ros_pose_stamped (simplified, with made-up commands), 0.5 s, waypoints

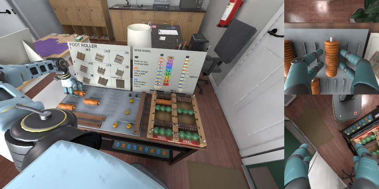R 316 -300 264, 0 0 -100, 16 99 0, 112, tips 19 -66 131, 19 66 131, -19 66 131, -19 -66 131. L 266 686 33, 0 0 -100, 92 40 0, 41, tips 19 28 131, 19 -28 131, -19 -28 131, -19 28 131. Base. Head 33 49. Camera 117 44 550, 55 36 -75, 55 -84 0
right_pose: {position: {x: 0.3161, y: -0.3003, z: 0.2636}, orientation: {x: 0.080, y: 0.997, z: 0.001, w: 0.000}}
right_gripper: {position: 0.1117}
right_thumb: {thumb_x: 0.0186, thumb_y: -0.0659, thumb_z: 0.1312}
right_index: {index_x: 0.0186, index_y: 0.0657, index_z: 0.1312}
right_middle: {middle_x: -0.0186, middle_y: 0.0657, middle_z: 0.1312}
right_ring: {ring_x: -0.0186, ring_y: -0.0657, ring_z: 0.1312}
left_pose: {position: {x: 0.2661, y: 0.6861, z: 0.0332}, orientation: {x: 0.547, y: 0.837, z: -0.002, w: 0.000}}
left_gripper: {position: 0.0406}
left_thumb: {thumb_x: 0.0186, thumb_y: 0.0284, thumb_z: 0.1311}
left_index: {index_x: 0.0186, index_y: -0.0284, index_z: 0.1308}
left_middle: {middle_x: -0.0186, middle_y: -0.0283, middle_z: 0.1308}
left_ring: {ring_x: -0.0186, ring_y: 0.0284, ring_z: 0.1306}
base: {forward: 0.0000, left: 0.0000, turn_left: 0.000}
head: {pan: 0.579, tilt: 0.850}

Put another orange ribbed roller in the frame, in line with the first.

right_pose: {position: {x: 0.3161, y: -0.3004, z: 0.2636}, orientation: {x: 0.080, y: 0.997, z: 0.001, w: 0.000}}
left_pose: {position: {x: 0.2662, y: 0.6861, z: 0.0334}, orientation: {x: 0.547, y: 0.837, z: -0.002, w: 0.000}}
left_gripper: {position: 0.0267}
left_thumb: {thumb_x: 0.0186, thumb_y: 0.0199, thumb_z: 0.1311}
left_index: {index_x: 0.0186, index_y: -0.0215, index_z: 0.1309}
left_middle: {middle_x: -0.0186, middle_y: -0.0214, middle_z: 0.1308}
left_ring: {ring_x: -0.0186, ring_y: 0.0221, ring_z: 0.1306}
